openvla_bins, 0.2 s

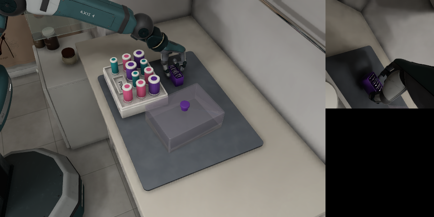R 45 -137 1073, 10 79 61, 86 -38 35, 26, tips 15 18 125, 15 75 125, 6 43 72. Base. Camera 773, 1 -65 -76

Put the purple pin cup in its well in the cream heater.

128 123 123 141 136 147 71 128 128 128 128 128 128 128 128 129 128 128 128
